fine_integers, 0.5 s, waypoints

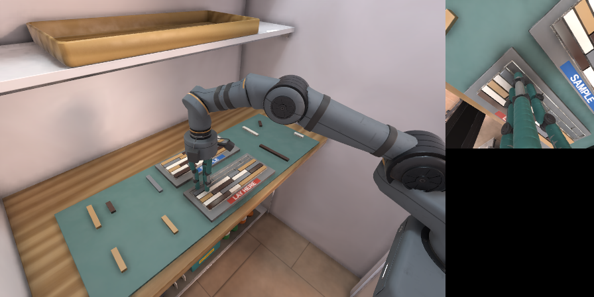R 660 124 45, -8 4 -100, 100 -3 -8, 24. Camera 256 472 612, 54 -58 -61, -71 -70 4
66049,12358,4474,-21945,-21335,445,2389

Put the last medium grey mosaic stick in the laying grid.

66149,12447,4371,-21948,-21326,442,3506
